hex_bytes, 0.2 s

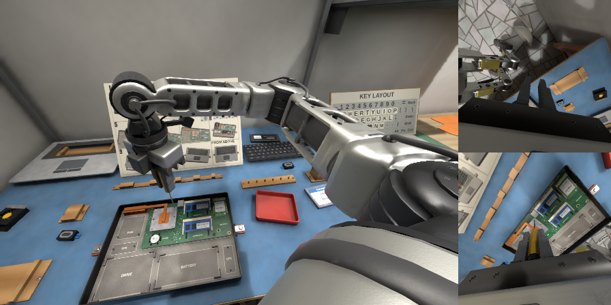R -148 303 257, 0 100 -1, 87 0 -49, 16. L -381 226 -74, 0 100 0, -75 0 66, 16. Base. Head -39 39. Camera 422, 0 63 78, 100 0 0

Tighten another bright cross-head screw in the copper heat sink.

7FC7FF7CE80D7FA6C5FFF800800800800800800D9F800800800800800
